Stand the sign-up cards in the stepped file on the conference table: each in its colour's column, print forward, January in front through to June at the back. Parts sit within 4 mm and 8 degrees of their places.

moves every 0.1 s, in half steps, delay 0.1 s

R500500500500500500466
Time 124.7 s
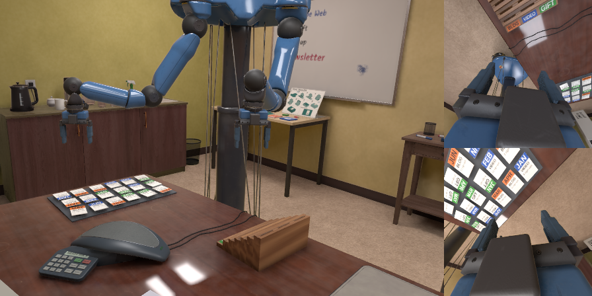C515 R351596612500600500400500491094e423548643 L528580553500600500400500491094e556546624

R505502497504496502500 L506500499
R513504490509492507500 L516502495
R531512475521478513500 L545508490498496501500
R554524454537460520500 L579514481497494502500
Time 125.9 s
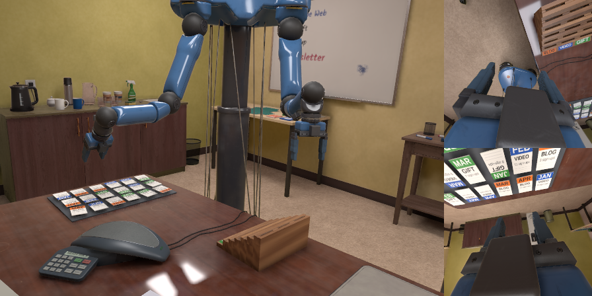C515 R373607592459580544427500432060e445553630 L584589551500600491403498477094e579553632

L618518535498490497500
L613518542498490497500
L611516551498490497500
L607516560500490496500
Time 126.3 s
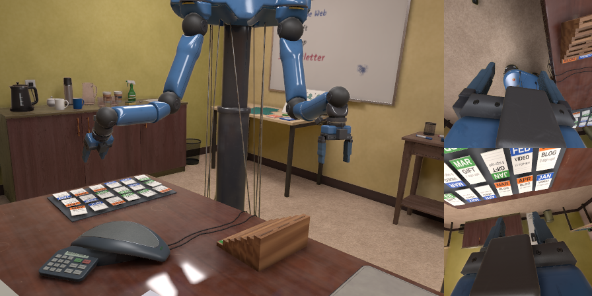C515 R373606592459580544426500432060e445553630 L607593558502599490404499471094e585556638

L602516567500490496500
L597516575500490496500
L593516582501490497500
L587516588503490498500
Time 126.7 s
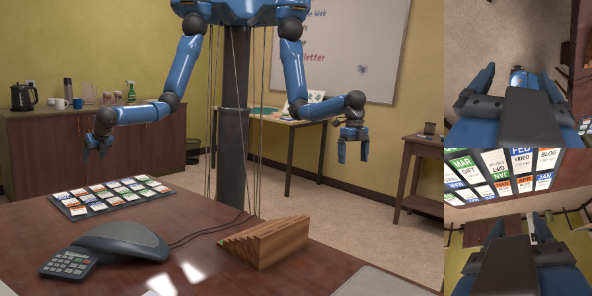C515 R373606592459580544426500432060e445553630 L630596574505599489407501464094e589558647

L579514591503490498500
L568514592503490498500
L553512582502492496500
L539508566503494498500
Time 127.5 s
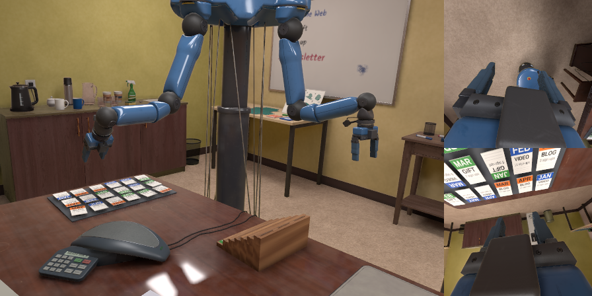C515 R373606592459580544426500432060e445553630 L651601603508599493411503454094e590561660

L500500500
hold
hold
B503504500
B509515500
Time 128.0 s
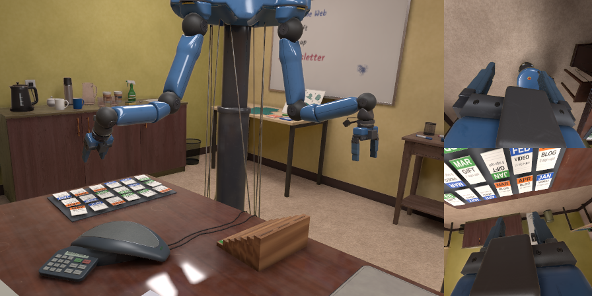C515 R374607592459580544426500432060e445553630 L651601602508599493411504454094e590561659

B518528500
B525538499
B527542500
B525540500
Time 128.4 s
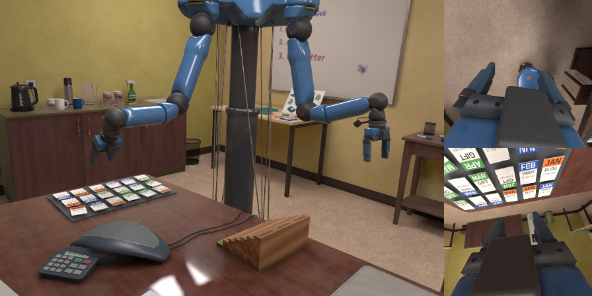C515 R386607585460580544426500432060e456553624 L664600595508599493411504454094e601561654

B520532500
B512519499
hold
hold
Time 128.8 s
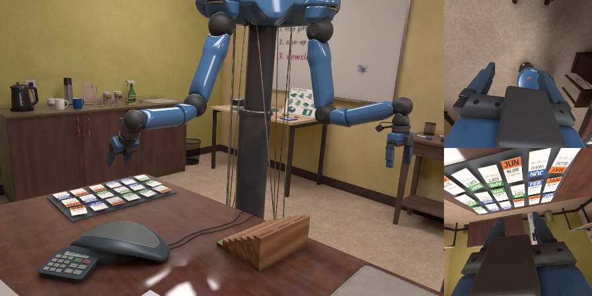C515 R401606578459580544426499432060e471553617 L679602588507600493411503454094e616561646

hold
hold
hold
hold
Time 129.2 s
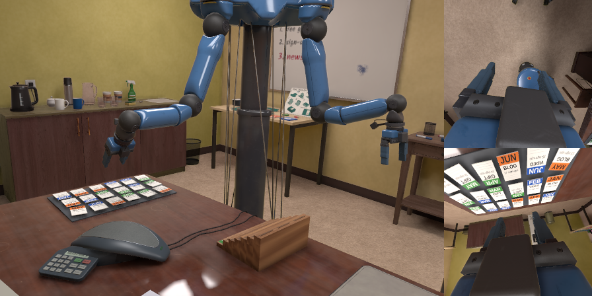C515 R398607579459580544426500433060e470553617 L676600589508599493411504455094e615561646

hold
hold
hold
hold
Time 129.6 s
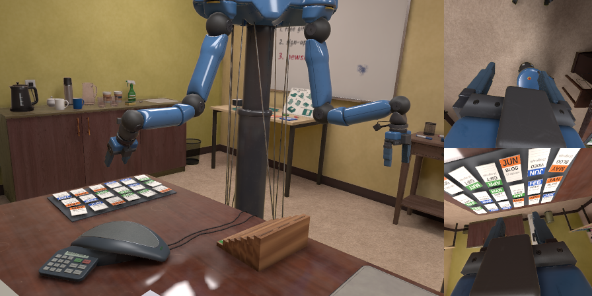C515 R400606578459580544426499432060e471553617 L677601589508599493411504454094e616561646

R500502500 L500502500
R503510498e500510500 L502512499e500510500
R503522498e500526500 L502526499e500526500
R500536500e500538500 L502538499e500538500
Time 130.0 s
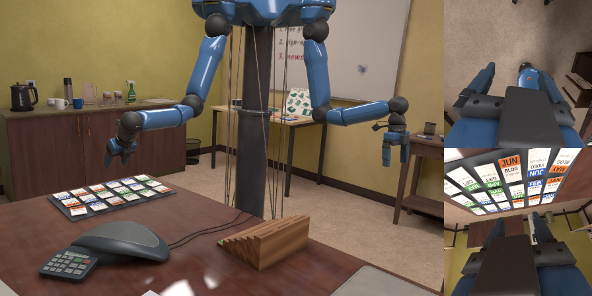C515 R399609578459580544426500432060e470556617 L677604589508599493411504454094e615564646

R498546501e500542500 L500546500e500542500
R498554501e500542500 L498550501e498542501
R500548500e500540500 L498546501e498542501
R500538500e500540500 L500540500e500540500
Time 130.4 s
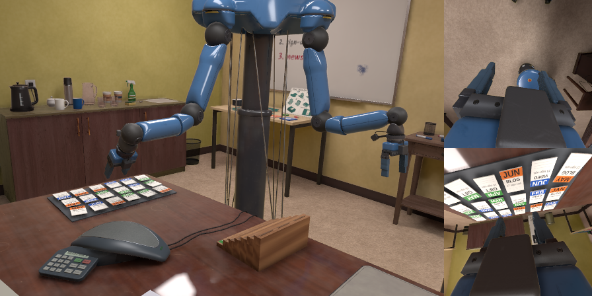C515 R399620579459580544426500432060e470565617 L677615589508599493411504454094e615573646

R500536500e500540500 L503538501e500540500
R500538500e500540500 L501540502e500540500
R500538500e500540500 L500538500e500540500
R500540500e500540500 L500538500e500540500
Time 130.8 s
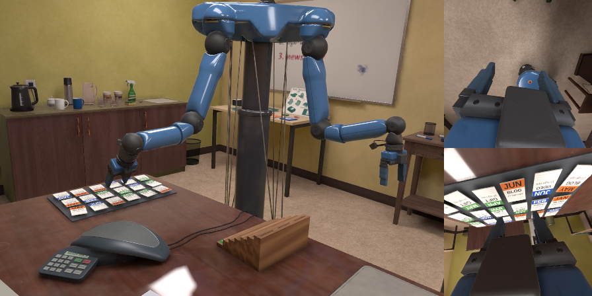C515 R399628579459580544426500432060e470572617 L677623589508599493411504454094e615580646

R500538500e500540500 L500536500e500540500
R500536500e500540500 L500536500e500540500
R500528500e501540502 L500530500e502540499
R500516500e501530502 L500516500e502528499
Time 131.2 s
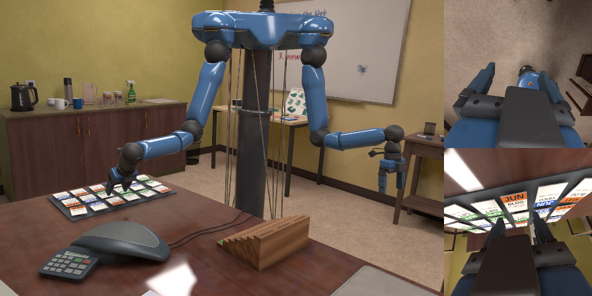C515 R399637578459580544426500432060e470583617 L677631589508599493411504454094e615591646

hold
hold
hold
hold
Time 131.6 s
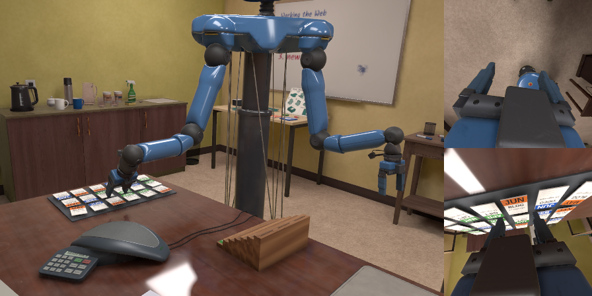C515 R399637579459580544426499432060e470584617 L677632589508599493411504454094e616592646

hold
R502504499
R502508499
R502514499
R502520499
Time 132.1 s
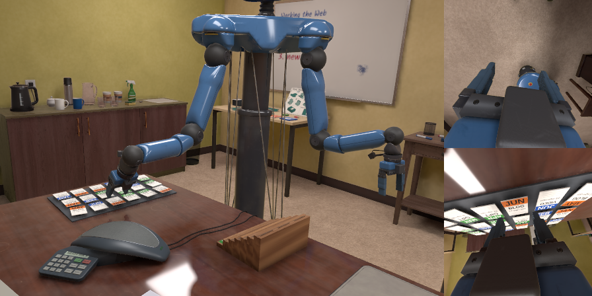C515 R399638578459580544426500432060e470584617 L677632589508599493411504454094e616592646

R500524500
R500526500502500499500
R500522500
R500518500500500500490
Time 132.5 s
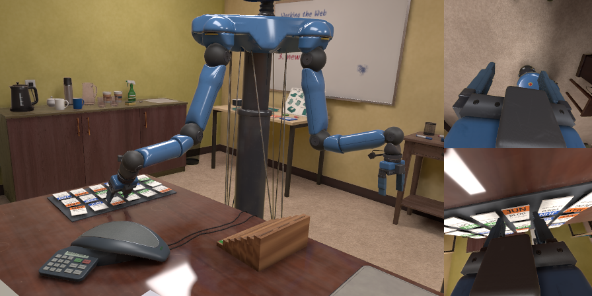C515 R399644578459580545426500432060e470584615 L677632589508599493411504454094e616592646

R501512502
hold
hold
R500500500
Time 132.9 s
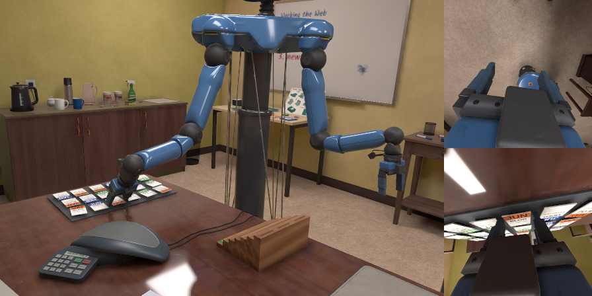C515 R400646578459580545426500432053e470584616 L677632589508599493411504454094e616592646

hold
hold
R500500500500500500495
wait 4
R502500499
hold
hold
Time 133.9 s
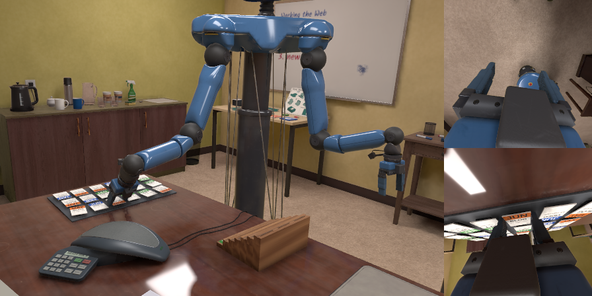C515 R400646578459580545426500432053e470584615 L677632589508599493411504454094e616592646

hold
R500490500
R506476499497500499500
R537462485490500492500
R575454470481500483500
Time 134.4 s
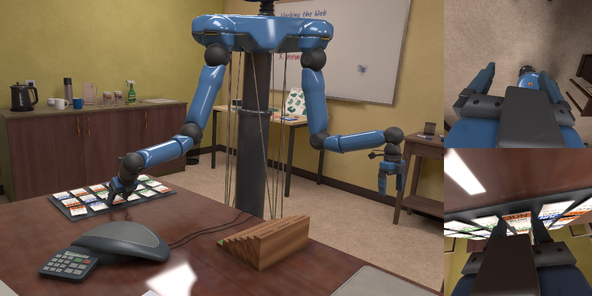C515 R401643577460581543426500432053e472585617 L677632589508599493411504454094e616592646

R602458456470498476500
R619466450465498472500
R625470447467498471500
R625472447470498473500
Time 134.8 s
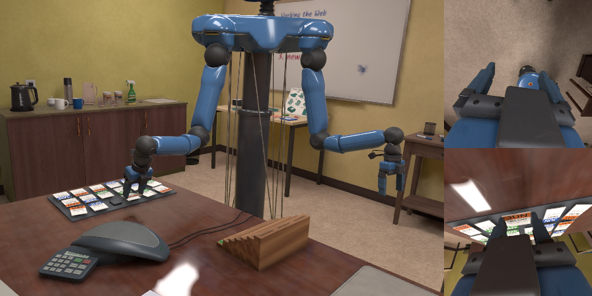C515 R421635569473593525427497432053e478588622 L677632589508599493411504454094e616592646

R625472447471498475500
R627472448474500476500
R627472448475500478500
R626472449476498479500
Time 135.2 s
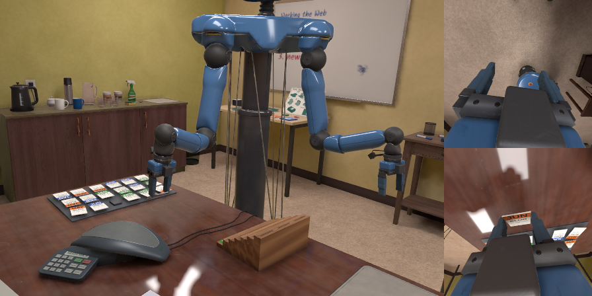C515 R452628556492600502427496432053e486591627 L677632589508599493411504454094e616592646

R626472449476498479500
R626472449476498479500
R627472448476498479500
R627472448477500481500
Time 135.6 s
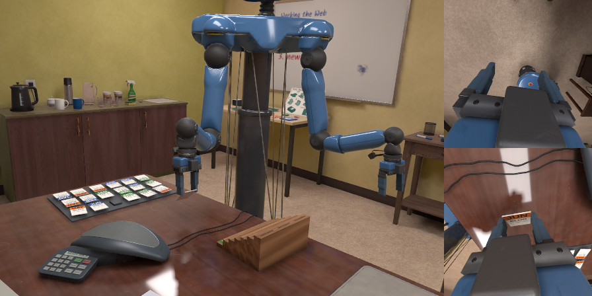C515 R479621545506599484428494431053e491591628 L677632589508599493411504454094e616592646

R626472446477500481500
R626472446476498479500
R626472446475498478500
R626470446475498478500
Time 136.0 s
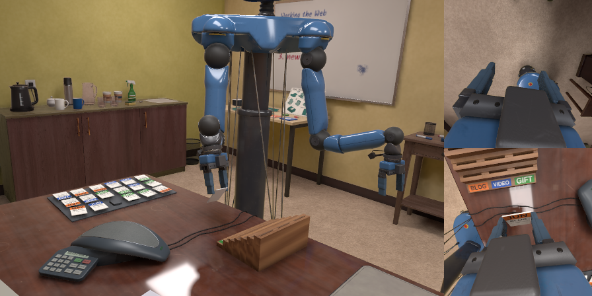C515 R504616535518594470427492432053e494591627 L677632589508599493411504454094e616592646

R627470448473498479500
R627474448472500477500
R626474446469500474500
R625474445468498473500
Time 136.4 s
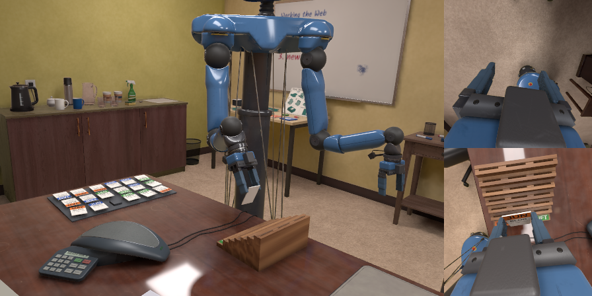C515 R531610524533582453426491433053e499591625 L677632589508599493411504454094e616592646

R622480447469498474500
R612488450473498479500
R587502458485498486500
R560516467494500494500
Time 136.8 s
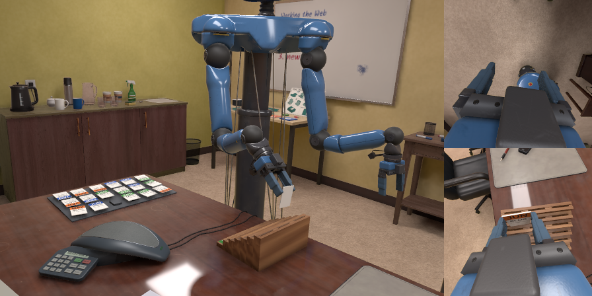C515 R557606512547563438426489434053e504589622 L677632589508599493411504454094e616592646

R530518480
R508512493
R500506500
hold
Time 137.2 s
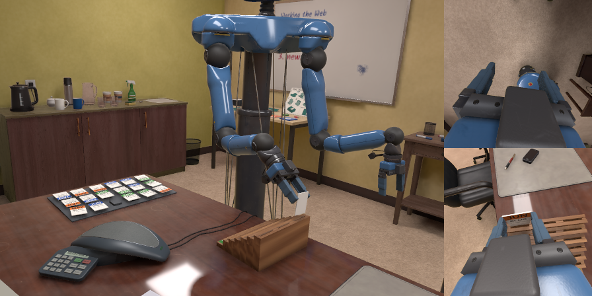C515 R565610508548560436425490434053e507588618 L677632589508599493411504454094e616592646

hold
hold
hold
hold
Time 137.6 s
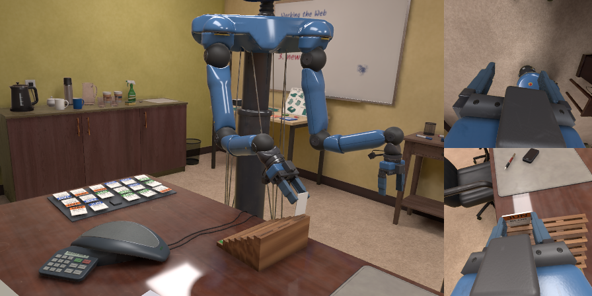C515 R565610508548560436425490434053e507588618 L677632589508599493411504454094e616592646

hold
R500510500
R500520500
R501520502
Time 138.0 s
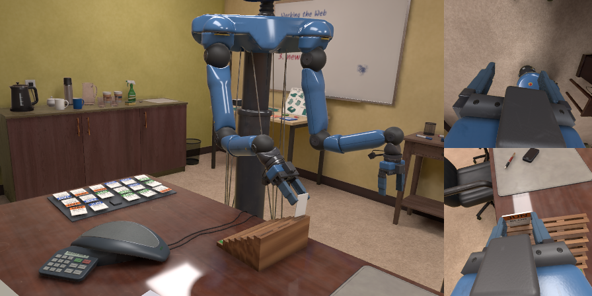C515 R565611508548560436425490434053e507588618 L677632589508599493411504454094e616592646

R501516502502500499500
R500516500506500494500
R496518498508500490500
R495518496508500490500
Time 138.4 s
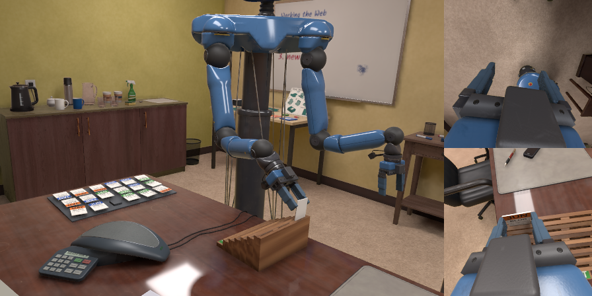C515 R565616508551560438425495434053e507588618 L677632589508599493411504454094e616592646

R496516498507500491500
R497510499
R498506501
R500504500
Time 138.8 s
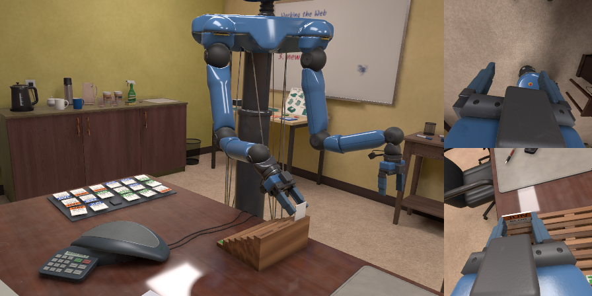C515 R565619507553560440425500434053e506587617 L677632589508599493411504454094e616592646

hold
R500500500
hold
R500500500500500500510
R500500500500500500507
hold
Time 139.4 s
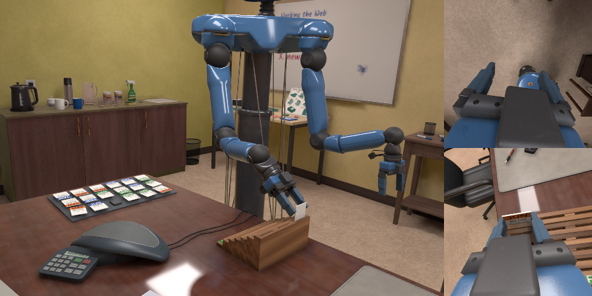C515 R565619507553560440425500434053e506587617 L677632589508599493411504454094e616592646

hold
hold
hold
hold
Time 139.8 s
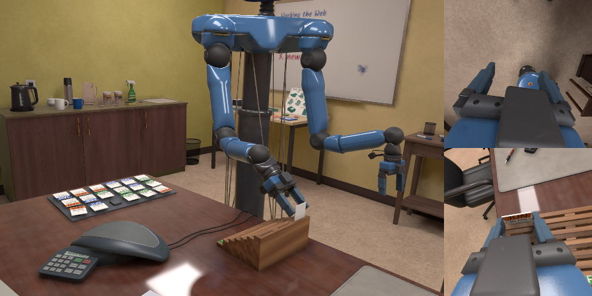C515 R565619507553560440425500434060e506587617 L677632589508599493411504454094e616592646

hold
R493494509
R481488518
R449484532504502502500
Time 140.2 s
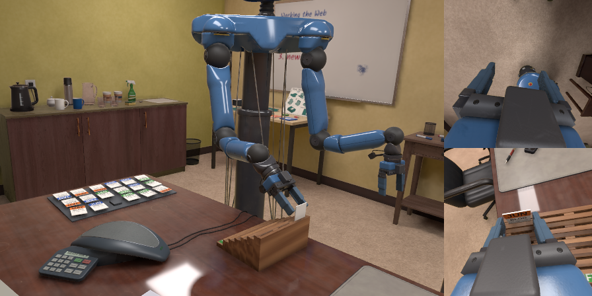C515 R563618509553560440425500434060e505588619 L677632589508599493411504454094e616592646

R419482543506502506500
R395490546511500510500
R382502544514500512500
R377508543514500512500
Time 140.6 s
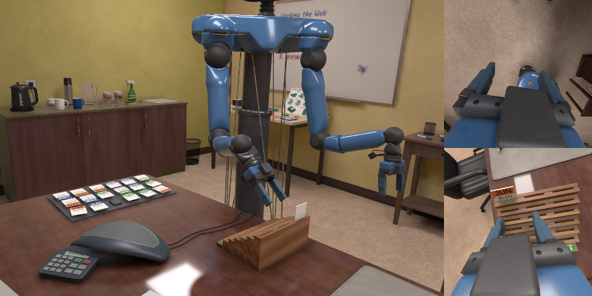C515 R541616519548568444424500434060e498591628 L677632589508599493411504454094e616592646

R377512543513500511500
R376516541513500511500
R375516539513502511500
R375516539511502510500
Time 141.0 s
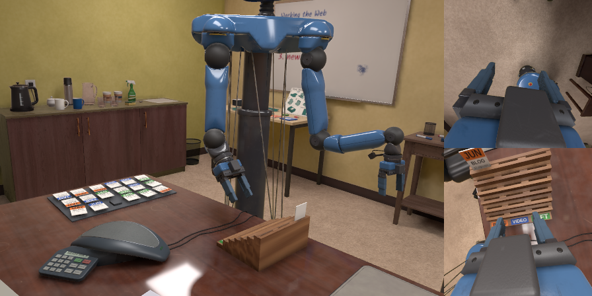C515 R517618527543576451424500435060e495593633 L677632589508599493411504454094e616592646

R375516539510500508500
R375518539511500510500
R375518539511500510500
R375518539510500508500
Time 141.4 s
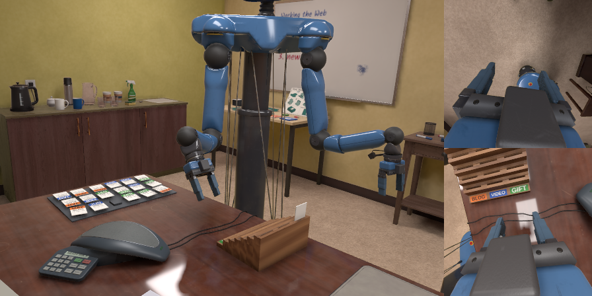C515 R490622536537582456424500435060e491593636 L677632589508599493411504454094e616592646

R374518538510502508500
R375520537511502510500
R374520538512500509500
R374520538511500507500
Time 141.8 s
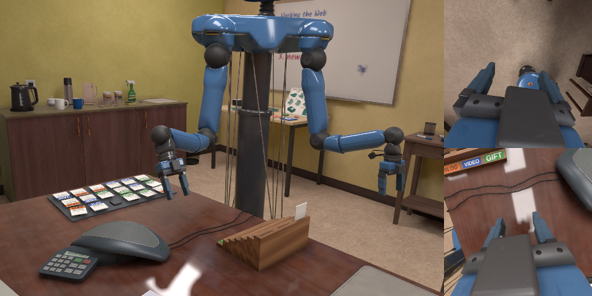C515 R459626545532587463424500435060e483592632 L677632589508599493411504454094e616592646

R374518538510500508500
R372518539511502510500
R372518539512502512500
R372520539512500512500
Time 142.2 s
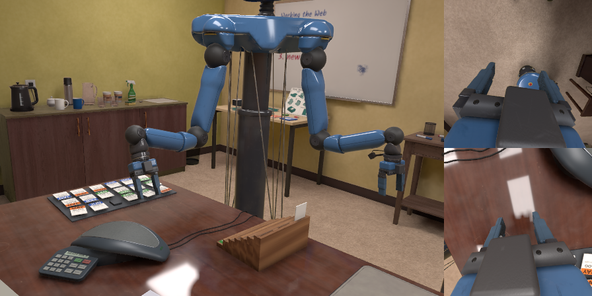C515 R431630554526592469423500436060e472588627 L677632589508599493411504454094e616592646

R375520539512500512500
R373520540513502511500
R372520539514502512500
R378520537513500513500
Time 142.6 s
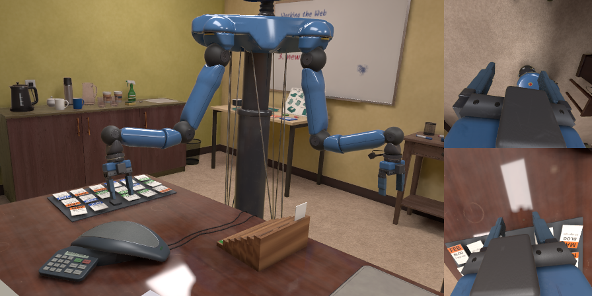C515 R407634561520595477423501437060e461584624 L677632589508599493411504454094e616592646

R389522536512500512500
R414526528
R440528517503500505500
R470524508502500503500
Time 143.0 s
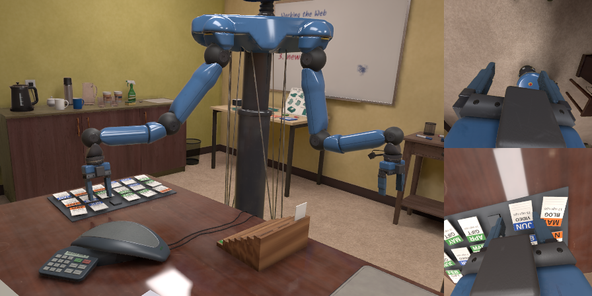C515 R386640568514598483423500437060e446574620 L677632589508599493411504454094e616592646

R492514502
hold
R500500500
hold
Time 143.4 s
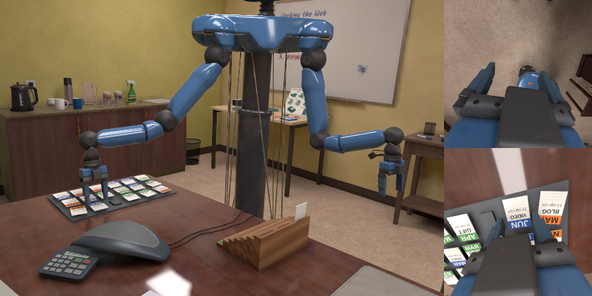C515 R383643569513598484423500437060e443572619 L677632589508599493411504454094e616592646

hold
R500506500
R502510499
R502516499
R502520499500500500490
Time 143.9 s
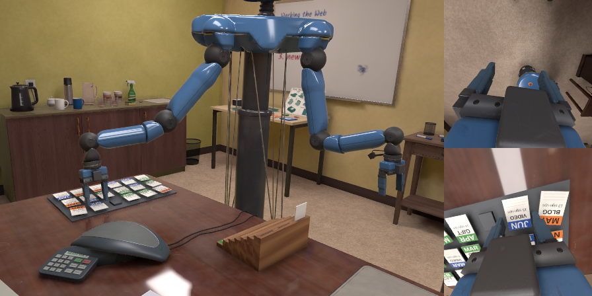C515 R384644568513598484423500437060e443571618 L677632589508599493411504454094e616592646

R500516500
R500508500
hold
R500504500
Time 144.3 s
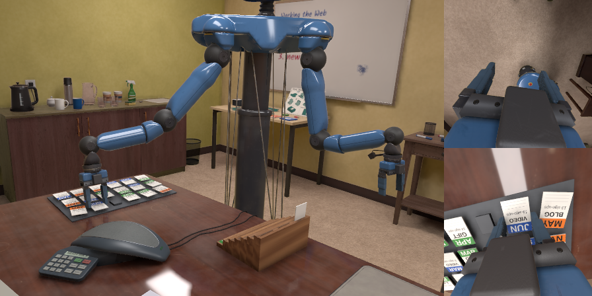C515 R384647568513598484423500437053e442571618 L677632589508599493411504454094e616592646

R500504500500500500495
hold
hold
hold
R500492500
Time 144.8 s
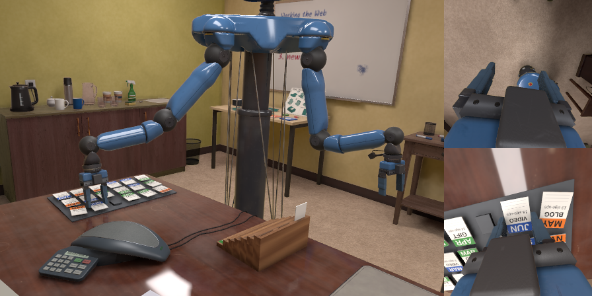C515 R384647568513598484423500437053e442570618 L677632589508599493411504454094e616592646

R505480497500502500500
R532464483496516500500
R563452470493532500500
R592454459490548492500
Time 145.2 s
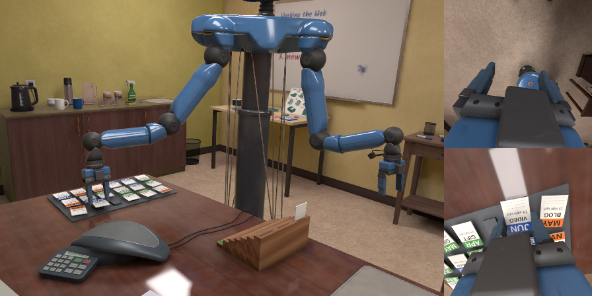C515 R390640565510597480415498447053e451578621 L677632589508599493411504454094e616592646

R610462451489560481500
R617468447487560470500
R617470447487556466500
R618472449487552461500
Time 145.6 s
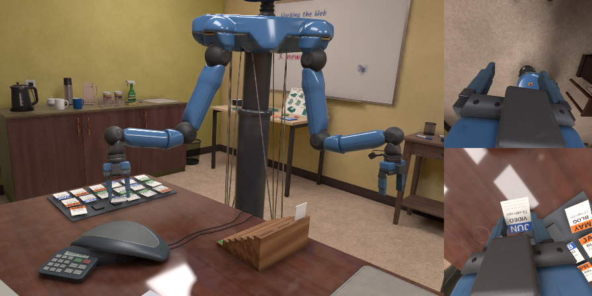C515 R415633554516593466402512488053e466586626 L677632589508599493411504454094e616592646

R620472448489550458500
R622472447490548452500
R623472448493544449500
R621470449498540445500
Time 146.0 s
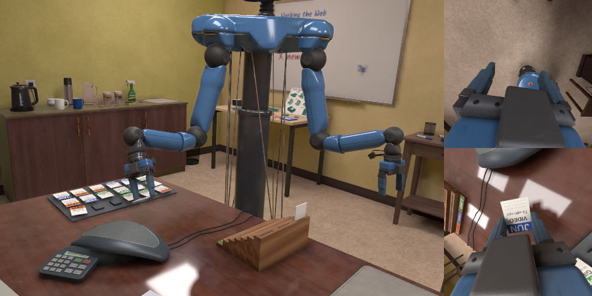C515 R442627543531582452413545521053e477590630 L677632589508599493411504454094e616592646

R621470449500540444500
R621472449503538442500
R621470449507534440500
R622470451510532438500
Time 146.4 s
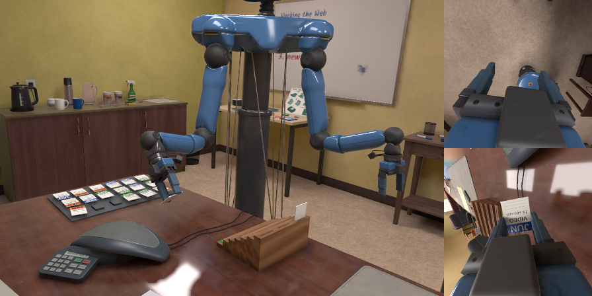C515 R465621533545569444443571541053e482591632 L677632589508599493411504454094e616592646

R620472452512530437500
R619472450514530438500
R619472450519528438500
R619474450522526438500
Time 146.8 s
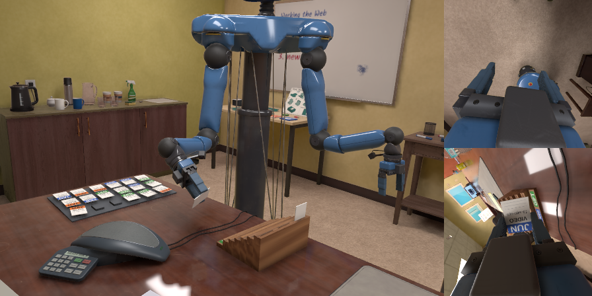C515 R491615522559551438490581558053e487592632 L677632589508599493411504454094e616592646

R618474451523526440500
R617474450526528438500
R617476450528528437500
R616478448531528438500
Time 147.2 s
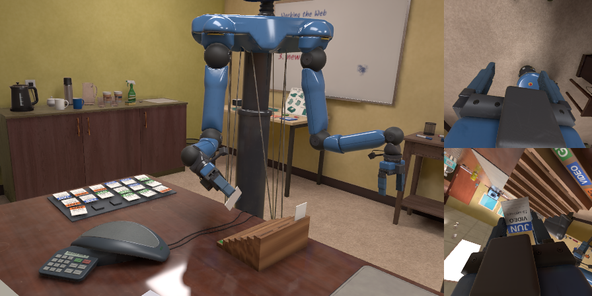C515 R520609510566532432543558569053e492592629 L677632589508599493411504454094e616592646

R613482447532530437500
R608488448531528442500
R600496453528522453500
R578508459518512471500
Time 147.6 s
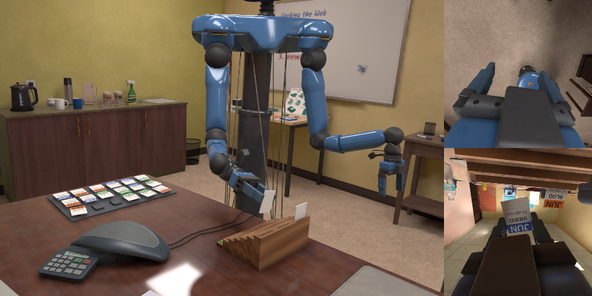C515 R541607500564522426571521567053e496590624 L677632589508599493411504454094e616592646

R553518468507504489500
R528518481
R508512493
R500506500
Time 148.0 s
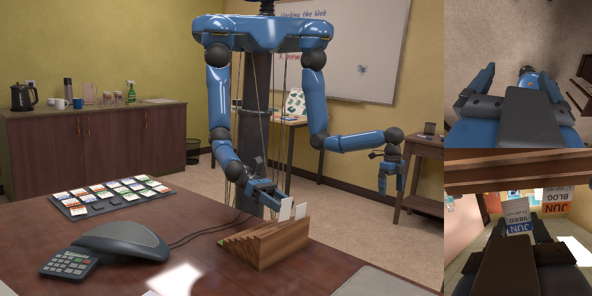C515 R551610494563521425575511566053e500587616 L677632589508599493411504454094e616592646

R499502503
hold
hold
R500510500
